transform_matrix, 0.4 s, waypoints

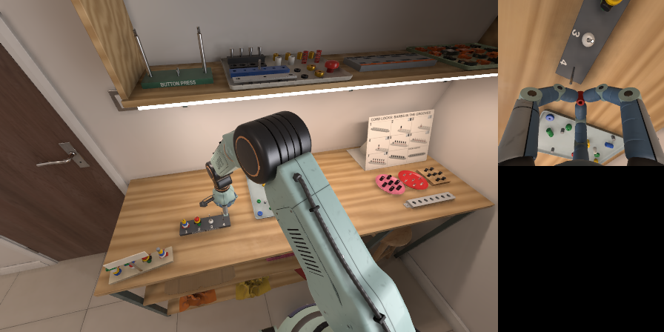R 497 227 73, 1 0 -100, 100 0 1, 10, tips 0 -14 132, 11 6 132, -11 6 132. Base. Camera 48 197 774, 70 -11 -71, -16 -99 0
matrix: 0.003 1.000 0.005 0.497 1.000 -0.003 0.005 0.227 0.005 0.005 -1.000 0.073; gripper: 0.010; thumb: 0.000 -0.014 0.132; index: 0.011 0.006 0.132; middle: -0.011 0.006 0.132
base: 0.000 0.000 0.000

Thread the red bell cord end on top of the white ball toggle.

matrix: -0.480 0.877 -0.002 0.484 0.877 0.480 0.007 0.262 0.007 0.002 -1.000 0.100; gripper: 0.000; thumb: 0.000 -0.009 0.130; index: 0.004 0.003 0.128; middle: -0.005 0.002 0.128
